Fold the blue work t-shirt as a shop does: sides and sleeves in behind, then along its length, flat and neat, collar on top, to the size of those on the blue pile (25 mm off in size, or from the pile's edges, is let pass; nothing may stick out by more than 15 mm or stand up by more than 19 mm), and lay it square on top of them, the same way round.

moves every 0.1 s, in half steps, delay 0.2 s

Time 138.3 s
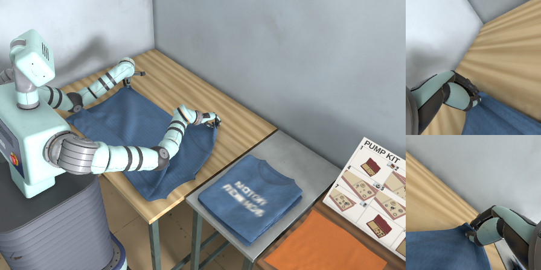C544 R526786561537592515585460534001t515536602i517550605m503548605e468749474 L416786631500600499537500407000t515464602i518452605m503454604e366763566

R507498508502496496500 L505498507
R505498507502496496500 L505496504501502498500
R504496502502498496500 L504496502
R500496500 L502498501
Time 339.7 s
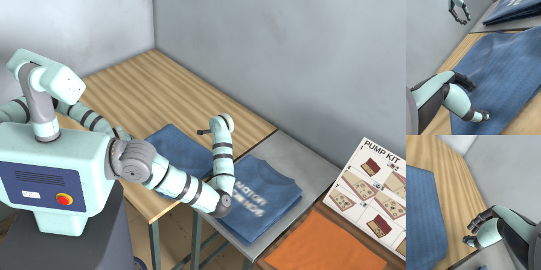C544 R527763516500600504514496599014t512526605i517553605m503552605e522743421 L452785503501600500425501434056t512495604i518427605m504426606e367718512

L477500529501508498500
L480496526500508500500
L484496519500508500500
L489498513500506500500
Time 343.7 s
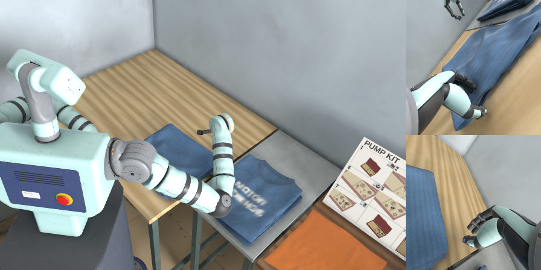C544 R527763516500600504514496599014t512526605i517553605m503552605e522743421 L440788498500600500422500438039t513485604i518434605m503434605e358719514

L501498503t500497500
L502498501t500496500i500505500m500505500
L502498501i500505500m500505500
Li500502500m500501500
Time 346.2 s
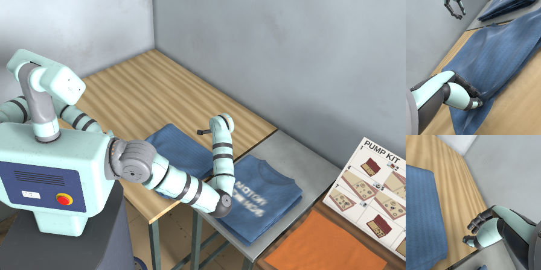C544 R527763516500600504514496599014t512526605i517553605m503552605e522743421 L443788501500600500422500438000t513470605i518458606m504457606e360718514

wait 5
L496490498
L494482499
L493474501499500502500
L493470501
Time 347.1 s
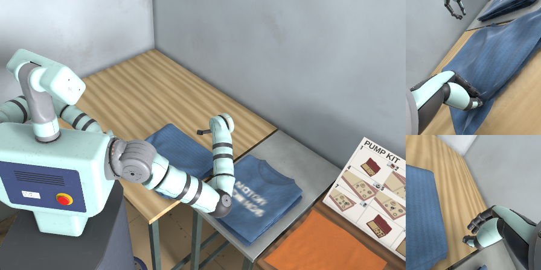C544 R527763516500600504514496599014t512526605i517553605m503552605e522743421 L443787501500600500422500438000t513470605i518458606m504457606e360717515

L493474501
L493480501
L496488498
L498494499
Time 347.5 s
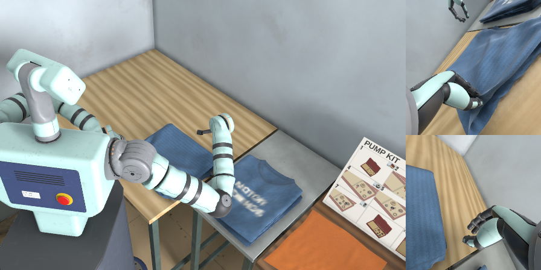C544 R527763516500600504514496599014t512526605i517553605m503552605e522743421 L442783502499600500422500438000t513470605i518458606m504457606e359713516

hold
hold
L493496501500502500500
L487494505500506500500
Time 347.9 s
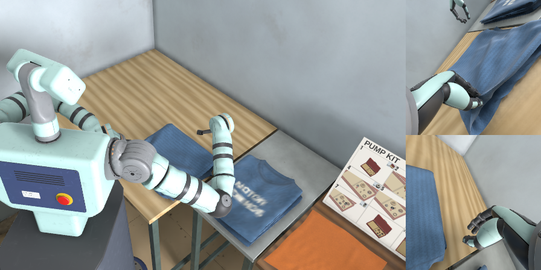C544 R527763516500600504514496599014t512526605i517553605m503552605e522743421 L442781502499600500422499438000t513470605i518458606m504457606e359712516

L479494510501510498500
L476494513499514497500
L475496514498518499500
L474500516500520500500
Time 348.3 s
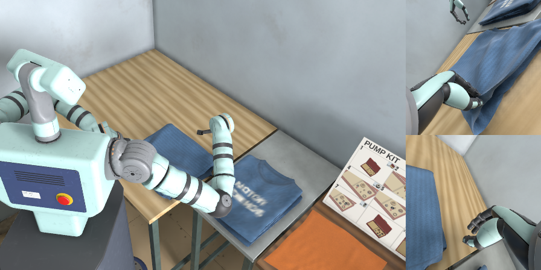C544 R527763516500600504514496599014t512526605i517553605m503552605e522743421 L439781504500600500418500442000t513470605i518458606m504457606e355711517

L478502514500518500500
L481504511500516500500
L488504507500512500500
L491502505500508500500
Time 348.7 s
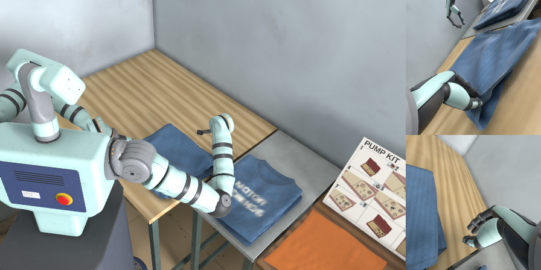C544 R527763516500600504514496599014t512526605i517553605m503552605e522743421 L434781507500600500411500455000t513470605i518458606m504458606e348709518

hold
hold
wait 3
R488496505500502500500t500494500i500506500m500506500
R478496514500504500500t500489500i500511500m500512500
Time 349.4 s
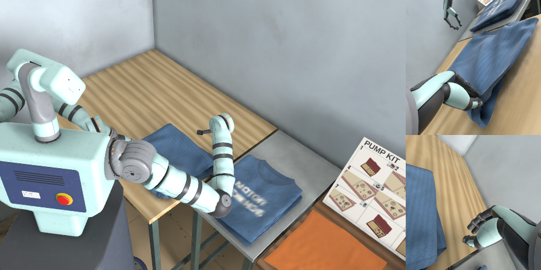C544 R527763516500600504514496599014t512526605i517553605m503552605e522743421 L433782508500600500409500459000t513470605i518458606m504458606e346708518

R465498525500506500500t500484500i500516500m500515500
R451498536500510500500m500512500
R437498547498512499500
R427502553497514501500e479518574
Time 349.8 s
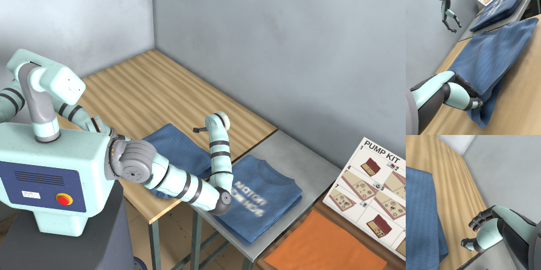C544 R521763520500600503518497598038t512514605i517565605m503565605e522744428 L433782508500600500409500459000t513470605i518458606m504458606e346708518

R423504556499518502500e467526580
R423506556500518500500e460524581
R424510554498518499500
R429514550497518501500
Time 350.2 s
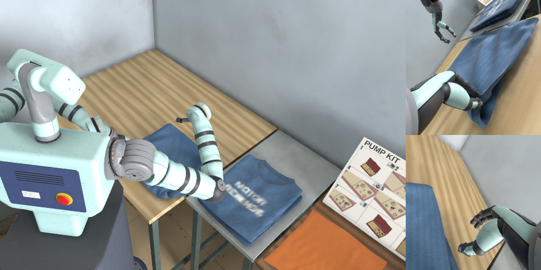C544 R505765533500600501531499595047t512509605i517569605m503569605e515749445 L433782508500600500409500459000t513470605i518458606m504458606e346708519

R439524543499518502500
R447534536502518501500
R457542528501516498500
R467544522501512498500
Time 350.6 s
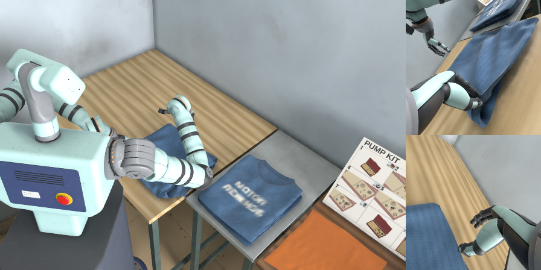C544 R491770544500600500544500590047t512509605i517569605m503569605e504753458 L433782508500600500409500459000t513470605i518458606m504458606e346708518

R478532514502508501500
R486518506502504501500
R493508501
hold
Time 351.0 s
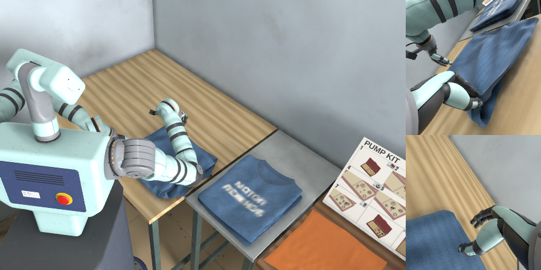C544 R485779548500600500551500586047t512509605i517569605m503569605e498756461 L433782508500600500409500459000t513470605i518458606m504458606e346708518

hold
hold
R498500499500502500500
R499506502
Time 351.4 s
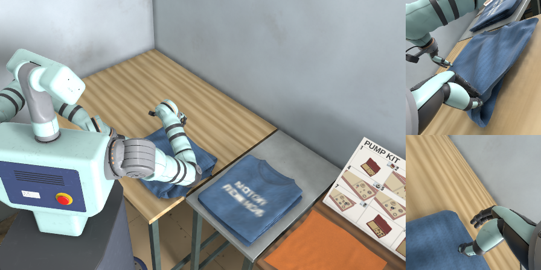C544 R484780548500600500552500586047t512509605i517569605m503569605e498756461 L433782508500600500409500459000t513470605i518458606m504458606e346708518

R501514503
R503520504
R502522501
R498520499
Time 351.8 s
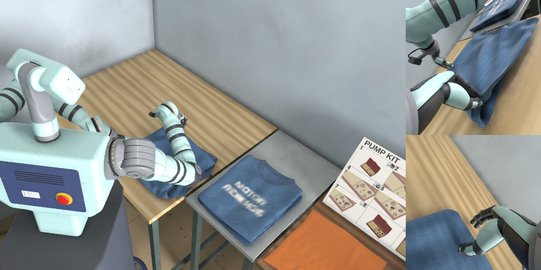C544 R485783549500600500552500585047t512509605i517569605m503569605e498756461 L433782508500600500409500459000t513470605i518458606m504458606e346708518

R498516499
R499510497
hold
hold
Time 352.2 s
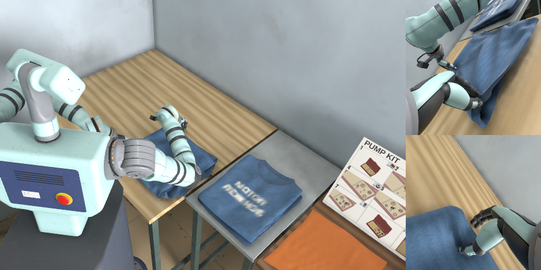C544 R485788550500600500552500585047t512509605i517569605m503569605e498756460 L433782508500600500409500459000t513470605i518458606m504458606e346708518

Rt501500500
R498498499
Rt500502500i500498500m500498500
R495496496t500506500i500497500
Rt500502500i500498500
R495498496t500503500i500498500
R496498494t501508499i500494500m500497500
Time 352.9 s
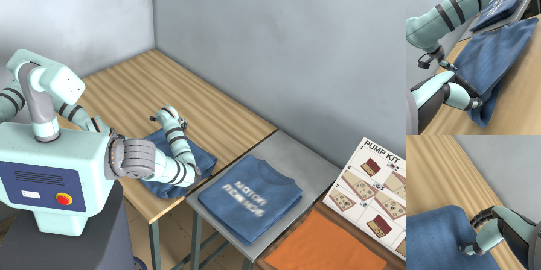C544 R485788549500600500552500585042t512512605i517567605m503568605e498757460 L433782508500600500409500459000t513470605i518458606m504458606e346708518

R496498494t500504500i500495500m500495500
R496496494t500504500i500498500m500498500
R495496496t501509498i500494499m500496499
R495498496t500503500i500496500m500496500
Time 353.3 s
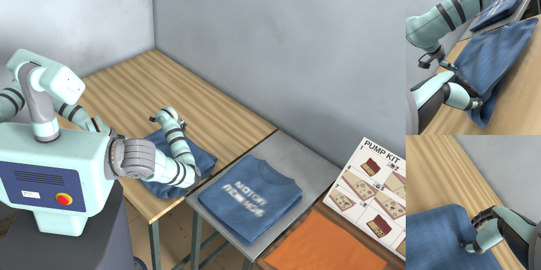C544 R484788548500600500552500585034t513516604i517563605m503564605e498757459 L433782508500600500409500459000t513470605i518458606m504458606e346708518

R496498494t500503500i500496500m500495500
R496496494t500502501i500497501
R495496496i500496500m500496500
R495496496t500503500i500495500m500496500
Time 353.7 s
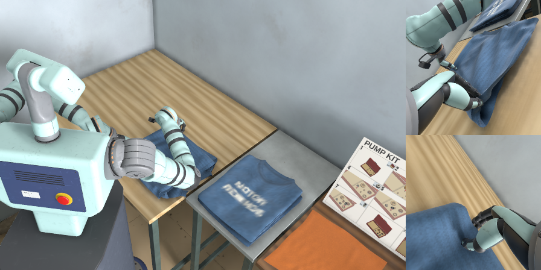C544 R484788547500600500552500585025t513521604i517558605m503560605e498758458 L433782508500600500409500459000t513470605i518458606m504458606e346708518

R496496494t500504500m500496500
R496498494i500495500m500496500
R495498496t500503500m500496500
R495498496t500503500i500495500m500495500
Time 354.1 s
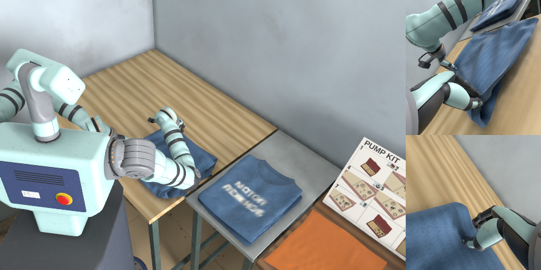C544 R483788547500600500552500585017t513525604i517554605m503555605e497758458 L433782508500600500409500459000t513470605i518458606m504458606e346708518

R495498493t500504500m500495500
Ri500494500m500495500
R496496494t500504500i500494500m500495500
R496498494t499504500i500493500m500495500
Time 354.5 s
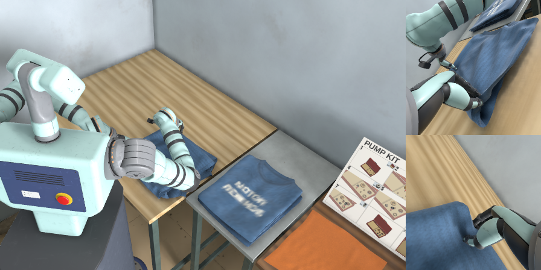C544 R483788546500600500552500585009t513528604i517550606m503550605e497758457 L433782508500600500409500459000t513470605i518458606m504458606e346708518

R497498496t499505500i500492499m500495500
Rt499506500i500491498m500494500
Rt500507499i500495498m500494499
Rt500503499m500493499
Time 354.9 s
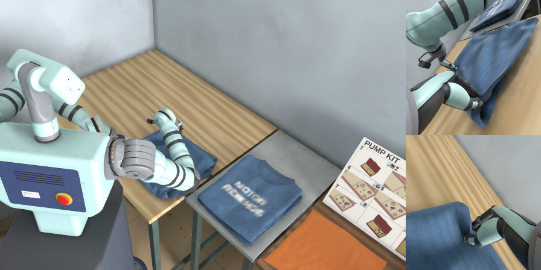C544 R482788545500600500552500585004t513528606i518545606m503546606e497759457 L433782508500600500409500459000t513470605i518458606m504458606e346708518

Rt500510497i499493498m501496498
Rt501519494i499489496m501495497
Rt502527490i498485493m501493495
Rt502528489i498483492m501492495
hold
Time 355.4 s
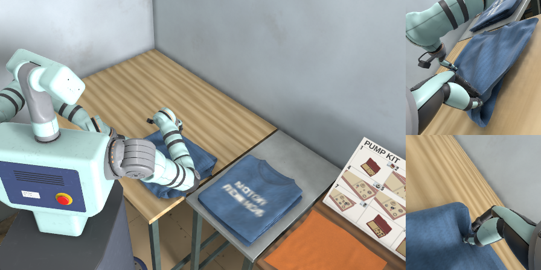C544 R482788545500600500552500585002t513528606i518543606m503543606e497759457 L433782508500600500409500459000t513470605i518458606m504458606e346708518

hold
R497494501
R496486503
R497476505
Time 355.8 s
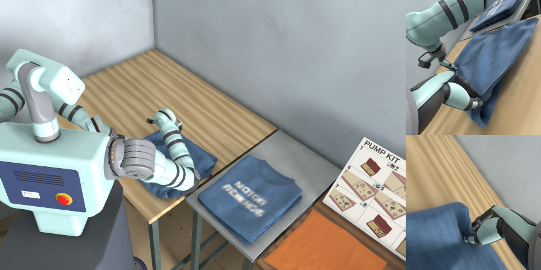C544 R482788545500600500552500585001t513529606i518543606m505544606e497759457 L433782508500600500409500459000t513470605i518458606m504458606e346708518

R497472510e502488519
R498474508
R497478505
hold
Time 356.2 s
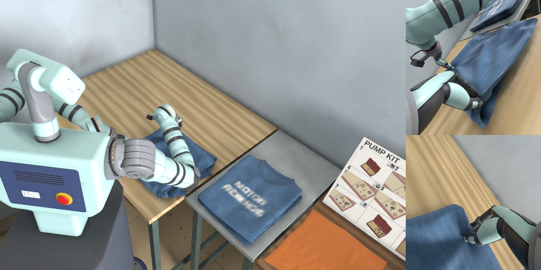C544 R482783547500600500552500585001t513529606i518543606m505544606e497757460 L433782508500600500409500459000t513470605i518458606m504458606e346708518

hold
hold
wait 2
R496496503 L499498497500504500500
R493496505 L501500498500506500500
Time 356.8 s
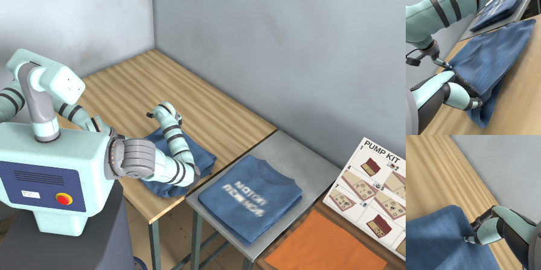C544 R482782548500600500552500585001t513529606i518543606m505544606e497757460 L433782508500600500409500459000t513470605i518458606m504458606e346708518

R490496511 L504500500500508500500e508490502
R488498516 L507498499500512500500e513486502
R485498517 L507498499500514500500
R486498515 L506500501501512498500
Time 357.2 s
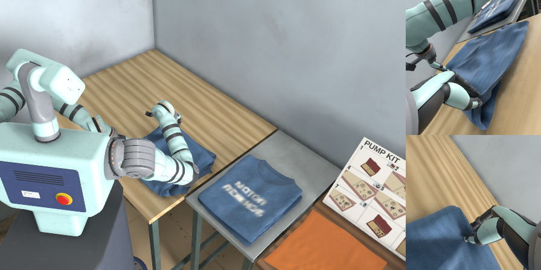C544 R480782550500600500552500585001t513529606i518543606m505544606e496756462 L434783508500600499407500464000t513470605i518458606m504458606e347707519

R490498511 L503500499501510498500
R492496507 L501498498500506500500
hold
hold
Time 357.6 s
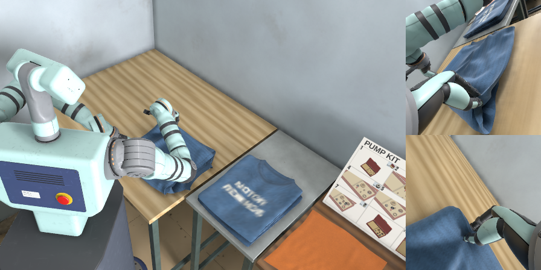C544 R478782553500600500552500585001t513529606i518543606m505544606e493756466 L435783508500600500404500473000t513470605i518458606m504458606e349705519

hold
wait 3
R500504500 L497504496
R500514500500498500500 L497512496502502501500
R499516497 L497514496
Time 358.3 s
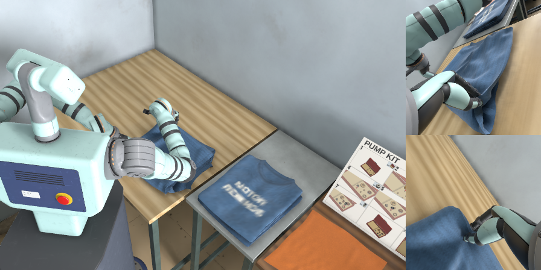C544 R478783554500600500552500585001t513529606i518543606m505544606e493756466 L435783508500600500404500473000t513470605i518458606m504458606e349705519

R499512497 L498512495m500508496
R501506498 L497506496
hold
L498498499
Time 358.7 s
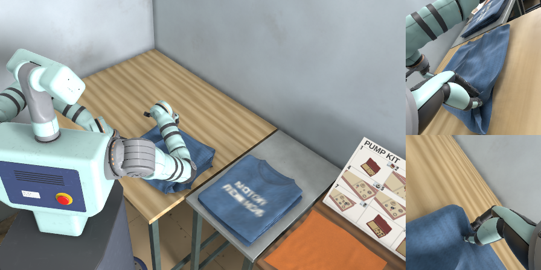C544 R478786554500600500552500586001t513529606i518543606m505544606e494756465 L435787508500600500404500474000t513470605i518458606m503458606e349708518

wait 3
R499498502t502524491i498486494m499493496 L493498496t502478491i499514493m501506496
R503496508t501516495i499492497m499496498 L489498495t501485495i499508497m501503498
R504494511t500502498i499507500m499506499 L487496496t501498499i501495500m501493500
R506492510t499492499i499514500m500514500 L485494495t501508499i501486500m500485500
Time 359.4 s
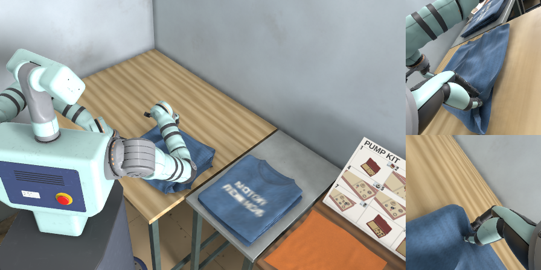C544 R478787554500600500552500586001t513529606i518543606m505544606e494756465 L435787508500600501404500473000t512470605i517457606m502458606e349708518

R504494506t499487498i499519498m500515499 L489494495t500514499i501481499m501484499
Rt499486498i499518497m500513499 Lt500515499i500482496m501484499
Rt500493499i500508499m500506499 Lt500508500i500491499m501492500
R499496497t500498500i500501500m500502500 Lt500502500i500498500m500497501
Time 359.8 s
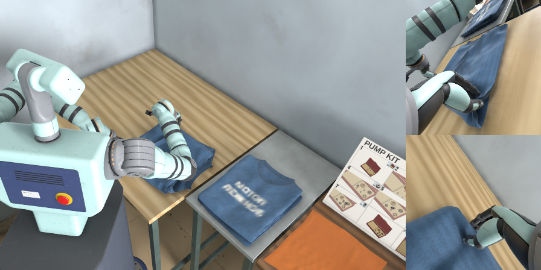C544 R480786556500600500552500586018t513524605i518554606m504555606e494755467 L432786507500600501404500473015t513475604i518447606m503446605e346708518

Rt500502501i500497502 L498498499
Ri500498501
Rt500498500i500503500m500504500 Lt500502500i500498500m500498500
R498488499t500492500i500508500m500509500 L497490496t500508500i500492500m500492500
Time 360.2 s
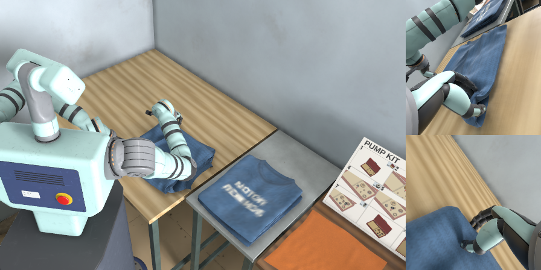C544 R480786556500600500552500586032t512517604i518562605m504561605e494755467 L432786507500600500404500474031t513482604i518438605m504439605e346708518

R498478499i500508500 L497480496t500509500m500491500
R501460498 L497466496t500507500
R503444499 L495452497498498499500m500497500e497456505
R504430500497492501500e510478521 L492440498499498497500
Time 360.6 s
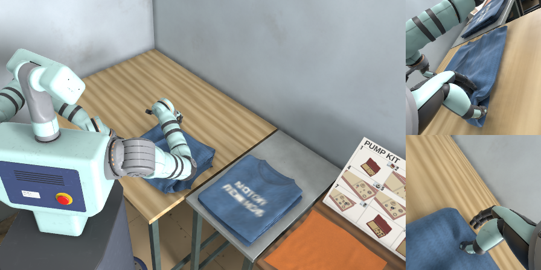C544 R480784556500600500552500586042t512512604i518567605m504567605e494754467 L432785507500600500404500474042t513488604i518433605m503433605e346707519

R508422497495484502500e518470522 L491432500
R511418496493480501500 L488430505499500497500
R513420497492478503500 L487432509500500496500
R513426497494480504500 L486438511502500496500
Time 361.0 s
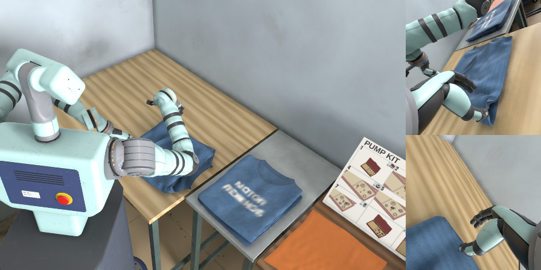C544 R481770556499600498546502589047t512510604i518569605m504569605e496750470 L431772507501600500404501473048t513491604i518431605m503430605e344696520

R509436495495482502500 L486446511502500496500
R507452495496486500500 L489460508
R504468495497492501500 L493474505
R502484496
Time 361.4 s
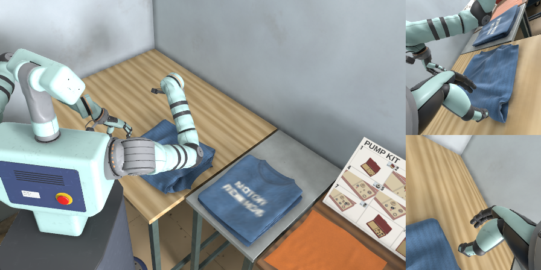C544 R484753556498600493531507595047t512510604i518569605m504569605e500743476 L428758510505600501404505473048t513491604i518431605m503430605e338683519

R501492498 L498494499
hold
hold
R506498492500502500500t500501500i500498500m500498500
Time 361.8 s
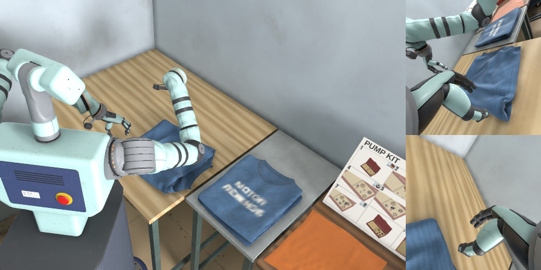C544 R485751556498600492528508596047t512510604i518569605m504569605e500742476 L427756511505600501404505473048t513491604i518431605m503430605e337682518

R514498485500504500500t501505500m500499500
R529500477503506499500t500501500m500498500
R543504468503508499500m500499500
R552510459503512499500t500499500
